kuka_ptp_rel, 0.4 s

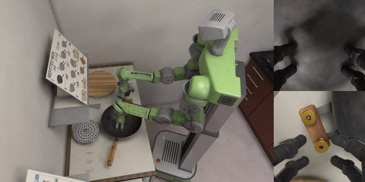R joints -21 3 65 35 47 -130 -8, 529 -28 131, -1 0 -100, 26 97 0, 35, tips 19 -26 146, 18 25 146, -18 25 146, -18 -25 147. L joints -4 -19 83 21 31 -101 133, 490 166 30, 0 0 -100, 13 -99 0, 70, tips 18 43 147, 18 -43 146, -18 -43 146, -18 43 147. Torso joints 783. Base. Camera 200 825 1327, 16 -61 -78, -96 -29 2

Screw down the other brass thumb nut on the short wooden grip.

R: PTP_REL {A1 -0.02, A2 6.47, A3 -7.36, A4 1.28, A5 0.26, A6 -0.42, A7 -26.14}
R: GRIP(34.4)
L: PTP_REL {A1 0.00, A2 -0.18, A3 0.66, A4 -0.38, A5 0.06, A6 -0.13, A7 0.06}
L: GRIP(70.5)
SET_torso({t1 -2.1})
